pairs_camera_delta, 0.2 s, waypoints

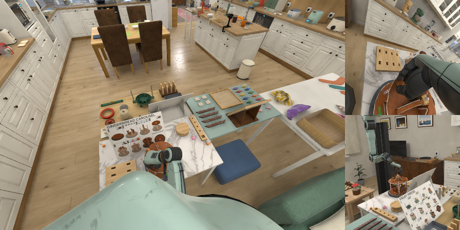R -119 320 827, 0 64 77, -95 -25 21, 12, tips 19 39 148, 31 69 150, 8 72 149, -14 51 68. Base. Head 54 50. Camera 1038, 0 -64 -77

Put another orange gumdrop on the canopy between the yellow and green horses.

position x=+0 y=+1 z=+3 grip=-12 thumb thumb_x=+1 thumb_y=+10 thumb_z=-3 index index_x=-1 index_y=-5 index_z=-2 middle middle_x=+1 middle_y=-3 middle_z=-2 ring ring_x=+0 ring_y=-1 ring_z=+1 | base forward=+0 left=+0 turn_left=+0.0
